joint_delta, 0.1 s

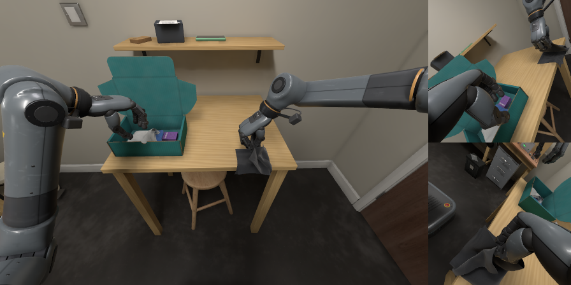R joints 109 65 -121 89 -34 55 105, 548 -137 856, 1 -20 -98, -2 98 -20, 0, tips 15 37 124, 24 49 124, 6 48 125, -13 48 121. L joints 24 38 11 134 62 -99 7, 509 230 967, 18 -12 -98, -81 55 -21, 31, tips 17 -23 123, 26 -71 125, 6 -71 125, -15 -71 121. Torso joints 492. Base. Head 0 42. Camera 134 0 1253, 74 0 -67, 0 -100 0

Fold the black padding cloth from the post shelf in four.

R507469488493482492526500t505530486i499484492m500491495r500500500 L500500500500500500500499t500500500i500500500r500500500 B500500500 E499500
